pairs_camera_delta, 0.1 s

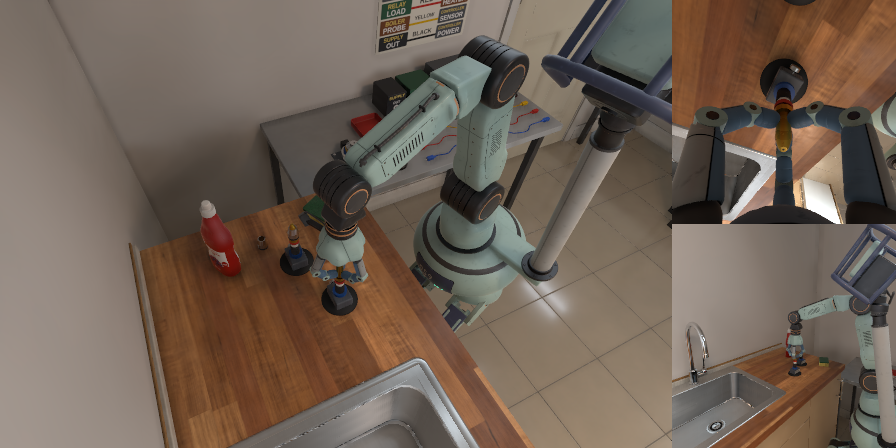R 9 105 869, 0 65 76, 92 -29 25, 10, tips 0 -13 132, 11 6 132, -10 6 132. Base. Camera 834, 0 -65 -76

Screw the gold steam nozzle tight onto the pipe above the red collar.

position x=+0 y=+1 z=+0 rotation rx=+0.0 ry=+6.7 rz=+7.8 grip=-10 thumb thumb_x=+0 thumb_y=+7 thumb_z=-4 index index_x=-11 index_y=-8 index_z=-9 middle middle_x=+11 middle_y=-6 middle_z=-8 | base forward=+0 left=+0 turn_left=+0.0
